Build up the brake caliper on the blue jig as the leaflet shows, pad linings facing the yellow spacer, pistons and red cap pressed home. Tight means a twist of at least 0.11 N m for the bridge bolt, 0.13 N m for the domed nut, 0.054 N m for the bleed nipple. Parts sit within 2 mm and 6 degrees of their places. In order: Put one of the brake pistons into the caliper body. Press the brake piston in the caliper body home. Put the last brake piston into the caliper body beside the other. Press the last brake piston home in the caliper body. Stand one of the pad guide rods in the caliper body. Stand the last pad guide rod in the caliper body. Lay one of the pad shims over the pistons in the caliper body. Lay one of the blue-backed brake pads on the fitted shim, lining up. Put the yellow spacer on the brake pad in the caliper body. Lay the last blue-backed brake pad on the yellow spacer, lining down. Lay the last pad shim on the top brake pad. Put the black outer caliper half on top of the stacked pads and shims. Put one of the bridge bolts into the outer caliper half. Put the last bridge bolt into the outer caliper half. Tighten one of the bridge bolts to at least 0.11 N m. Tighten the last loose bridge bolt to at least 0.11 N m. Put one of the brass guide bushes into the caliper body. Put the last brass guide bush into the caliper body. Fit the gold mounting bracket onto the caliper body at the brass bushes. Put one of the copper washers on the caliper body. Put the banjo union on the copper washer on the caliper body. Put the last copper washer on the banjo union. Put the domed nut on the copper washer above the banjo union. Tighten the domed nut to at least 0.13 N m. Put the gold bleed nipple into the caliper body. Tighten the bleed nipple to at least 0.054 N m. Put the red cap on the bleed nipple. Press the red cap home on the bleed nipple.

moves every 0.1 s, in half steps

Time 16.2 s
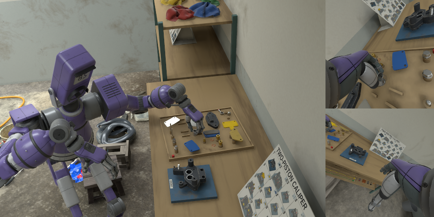C534 R424732500500600500599500486096t515488623i521606624m504606625r487607622e335716486 L518785622503600498421503561018t515471624i523439625m507437625r490459559e445775674

L500492500t502485496i499507498m499508497r500499497
Lt502484496
Lt502484495i499508497m500509496r500499498
hold
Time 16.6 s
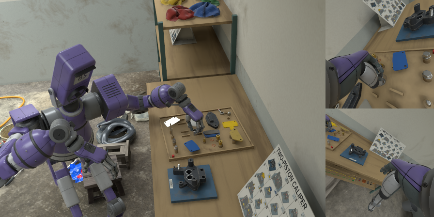C534 R424732500500600500599500486096t515488623i521606624m504606625r487607622e335716486 L518784622503600498421503561017t515471624i524439625m506437625r490458557e446774674

Lr500499499
hold
hold
L500480496
L499460488500498500500
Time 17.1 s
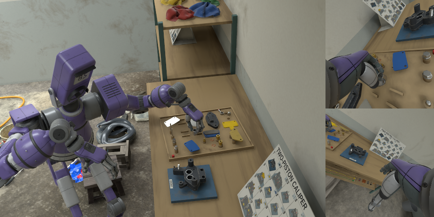C534 R424732500500600500599500486096t515488623i521606624m504606625r487607622e335716486 L518783622503600498421503561017t515471624i524440625m506437625r490457556e447774674

L496454466500496500500
L491462443500494500500
L489470419500492500500
L485478403500490500500
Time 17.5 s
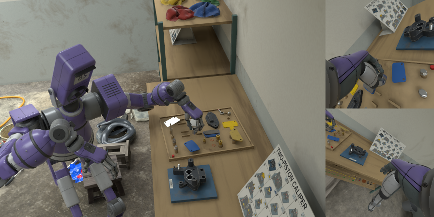C534 R424732500500600500599500486096t515488623i521606624m504606625r487607622e335716486 L517775611503600498419503558017t515471624i524440625m506437625r490457556e455770672

L483480391500490500500
L483482391500490500500
L485480389498488500500
L485480387498488500500
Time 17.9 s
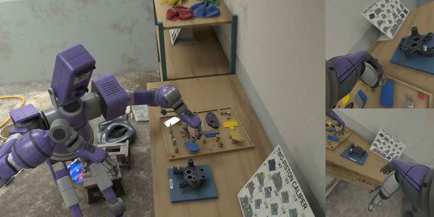C534 R424732500500600500599500486096t515488623i521606624m504606625r487607622e335716486 L514771589503600499414503552017t515471624i524440625m506437625r490457556e472758666

L485480391498488500500
L484482395498490500500
L486480401498490500500e561304435
L487482405498488500500e540308409
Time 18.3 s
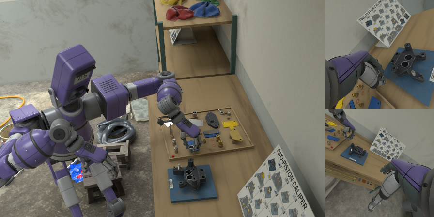C534 R424732500500600500599500486096t515488623i521606624m504606625r487607622e335716486 L511767567504600499410504544017t515471624i524440625m506437625r490457556e488726655

L485484401498490502500
L484486397498490502500
L487498403498492500500
L486524417498492500500
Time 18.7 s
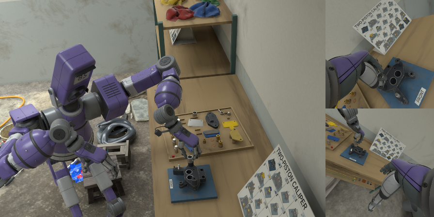C534 R424732500500600500599500486096t515488623i521606624m504606625r487607622e335716486 L508765547503600499407503538017t515471624i524440625m506437625r490457556e491699631

L489544443
L495546470
L499536490
L500520498t501484495i499506498r500499500
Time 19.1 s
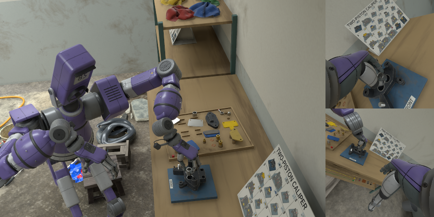C534 R424732500500600500599500486096t515488623i521606624m504606625r487607622e335716486 L507774539503600499407503536017t515471624i524440625m506437625r490457556e492698618

L500510500
hold
L500502502500498500500
hold
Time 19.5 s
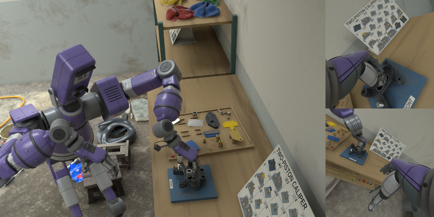C534 R424732500500600500599500486096t515488623i521606624m504606625r487607622e335716486 L507775539503600499406503535017t515471624i524439625m506437625r490457556e492698618

hold
hold
L502502498
L503506494
L503506494
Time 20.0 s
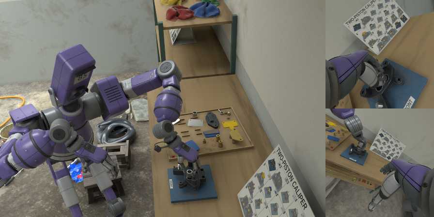C534 R424732500500600500599500486096t515488623i521606624m504606625r487607622e335716486 L507776539503600499406503535017t515471624i524439625m506437625r490457556e492698617

hold
L502500500
L502500500
hold
hold
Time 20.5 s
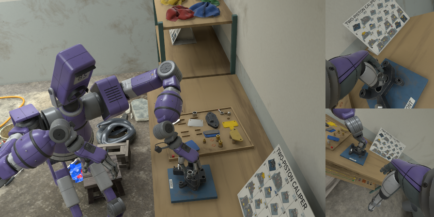C534 R424732500500600500599500486096t515488623i521606624m504606625r487607622e335716486 L507776538503600499406503535017t515471624i524439625m506437625r490457556e492699617

hold
L500500498502500500500
L500502498
L500504498
L500506500
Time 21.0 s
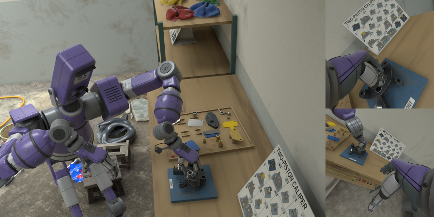C534 R424732500500600500599500486096t515488623i521606624m504606625r487607622e335716486 L507777538503600500406503535017t515471624i524439625m506437625r490457556e492698616

L500508500
L500508500
hold
hold
